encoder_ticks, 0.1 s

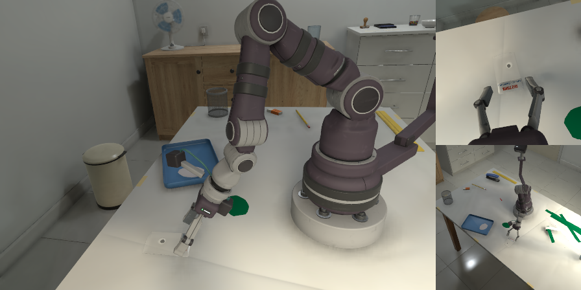R joints -61 48 26 126 33 -21 26, 112 276 782, 35 42 -84, 78 -63 0, 64. Camera -249 417 1147, 76 -47 -45, -55 -83 -6
1358,2592,2338,3481,2425,1805,2346,64

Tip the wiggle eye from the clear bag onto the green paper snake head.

1358,2656,2353,3475,2468,1737,2363,64
